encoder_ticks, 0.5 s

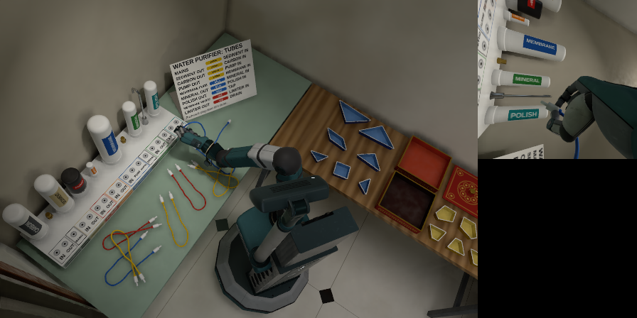R joints -34 11 133 -62 -52, 547 305 216, 96 7 -27, 10 82 56, 2, tips 18 34 107, 18 57 109, 6 45 63. Torso joints 480. Base. Camera -260 534 1580, 38 -26 -89, -37 -92 11
1663,2175,3566,1346,1455,2,18,34,107,18,57,109,6,45,63,480,0,0,2048

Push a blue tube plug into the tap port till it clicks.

1648,2281,3449,1578,1178,0,20,50,97,22,41,98,6,44,64,480,0,0,2048
